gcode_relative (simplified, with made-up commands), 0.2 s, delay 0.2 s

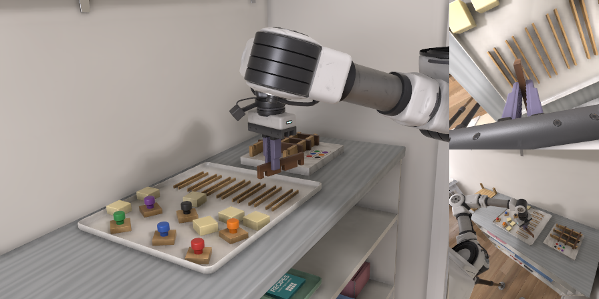R 614 -40 84, 0 0 -100, 93 -37 0, 9. Base. Camera 168 886 435, 50 -81 -29, -86 -51 -6

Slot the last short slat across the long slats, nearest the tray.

G91 G1 X15.1 Y-24.3 Z3.5 A0.1 B0.2 C-8.1 S0.0
